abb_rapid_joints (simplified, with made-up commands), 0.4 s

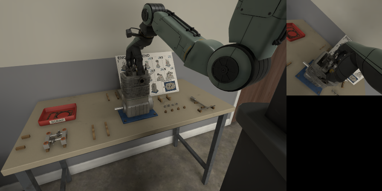R joints -37 3 113 -2 -78 2, 479 315 1015, 2 0 -100, 82 57 2, 69, tips 20 12 149, 28 105 150, 6 95 150, -16 99 145. Torso joints 815. Base. Camera -214 221 1218, 89 7 -45, 8 -100 -1
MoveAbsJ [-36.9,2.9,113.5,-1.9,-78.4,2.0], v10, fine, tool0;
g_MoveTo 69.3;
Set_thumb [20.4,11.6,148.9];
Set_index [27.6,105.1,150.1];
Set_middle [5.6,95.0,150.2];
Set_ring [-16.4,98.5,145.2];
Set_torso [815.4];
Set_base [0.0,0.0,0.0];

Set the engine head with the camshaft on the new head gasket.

MoveAbsJ [-37.1,3.0,114.3,-2.2,-79.5,2.5], v10, fine, tool0;
g_MoveTo 54.9;
Set_thumb [21.6,53.6,140.0];
Set_index [28.0,79.6,147.8];
Set_middle [3.2,80.9,147.2];
Set_ring [-14.5,91.6,144.5];
